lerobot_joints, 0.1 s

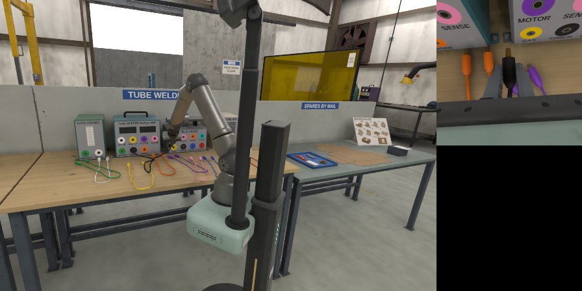R joints 12 32 -14 105 -28 5 42, 622 -285 89, 52 -38 -76, -60 -80 -1, 18. Torso joints 519. Base. Camera -348 832 530, 46 -84 -28, -87 -49 5
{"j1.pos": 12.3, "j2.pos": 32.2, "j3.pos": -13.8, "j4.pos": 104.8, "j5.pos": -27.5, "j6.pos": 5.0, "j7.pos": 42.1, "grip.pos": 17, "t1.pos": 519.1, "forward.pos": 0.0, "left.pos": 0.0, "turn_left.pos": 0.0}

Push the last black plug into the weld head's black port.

{"j1.pos": 22.7, "j2.pos": 31.3, "j3.pos": -8.3, "j4.pos": 107.2, "j5.pos": -29.2, "j6.pos": 2.1, "j7.pos": 37.2, "grip.pos": 0, "t1.pos": 519.1, "forward.pos": 0.0, "left.pos": 0.0, "turn_left.pos": 0.0}
